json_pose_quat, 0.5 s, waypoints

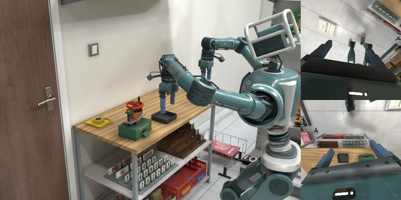R 375 -181 366, 0 0 -100, 0 100 0, 110. L 442 237 354, 0 0 -100, 0 -100 0, 110. Base. Camera -45 1521 904, 38 -85 -35, -91 -41 0
{"right": {"position": [0.375, -0.181, 0.366], "rotation": [0.000, 0.000, 1.000, 0.000], "gripper": 0.110}, "left": {"position": [0.442, 0.237, 0.354], "rotation": [0.000, -1.000, 0.000, -0.001], "gripper": 0.110}, "base": [0.000, 0.000, 0.000]}

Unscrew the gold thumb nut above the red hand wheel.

{"right": {"position": [0.375, -0.180, 0.366]}, "left": {"position": [0.442, 0.238, 0.354], "rotation": [0.000, -1.000, 0.000, 0.000]}, "base": [0.139, -0.058, 0.158]}
